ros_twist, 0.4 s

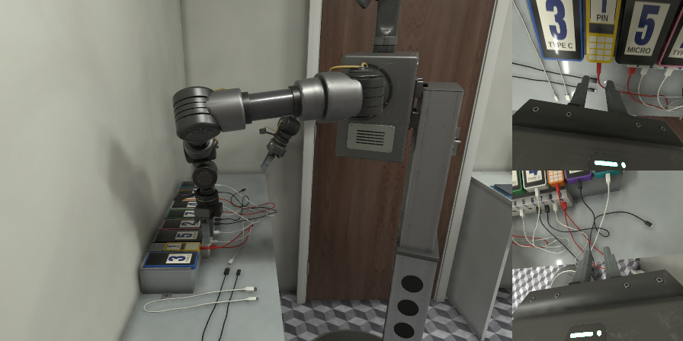R 508 -226 984, 44 25 -86, 50 -87 0, 22. L 483 293 928, 0 0 -100, 25 -97 0, 31. Base. Camera -43 1133 1502, 37 -86 -34, -92 -40 0

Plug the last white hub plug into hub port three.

right_twist: {linear: {x: 0.000, y: 0.000, z: 0.000}, angular: {x: 0.00, y: 0.00, z: 0.00}}
right_gripper: {position: 0.022}
left_twist: {linear: {x: -0.071, y: 0.024, z: 0.020}, angular: {x: -0.01, y: 0.01, z: -1.09}}
left_gripper: {position: 0.031}
cmd_vel: {linear: {x: 0.000, y: 0.000}, angular: {z: 0.000}}
